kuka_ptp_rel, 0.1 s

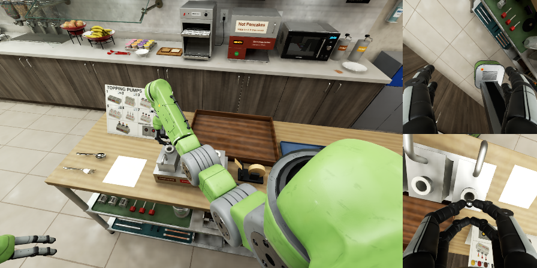R joints 4 34 36 43 119 149 53, 641 -238 209, 0 0 -100, 47 88 0, 11, tips 19 -14 146, 18 13 147, -18 6 144, -18 -6 144. L joints 17 -19 84 50 67 -156 140, 469 318 189, 0 0 -100, 0 -100 0, 126, tips 18 74 147, 18 -74 147, -18 -74 147, -18 74 147. Torso joints 831. Base. Head -35 45. Camera 101 -47 801, 58 -41 -71, -57 -82 0

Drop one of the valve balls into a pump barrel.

R: PTP_REL {A1 0.08, A2 -0.35, A3 0.40, A4 0.05, A5 -0.19, A6 0.23, A7 -0.27}
R: GRIP(0.0)
